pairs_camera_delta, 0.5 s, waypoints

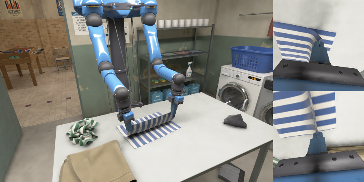R -43 213 899, 14 89 44, 51 32 -80, 2. L 244 138 1050, -7 94 33, 52 32 -79, 2. Base. Camera 1476, -3 -92 -39

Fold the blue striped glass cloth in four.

R: position x=+0 y=+0 z=+0 rotation rx=+0.1 ry=+0.0 rz=+0.0 grip=-2 | L: position x=+1 y=+1 z=-1 grip=-2
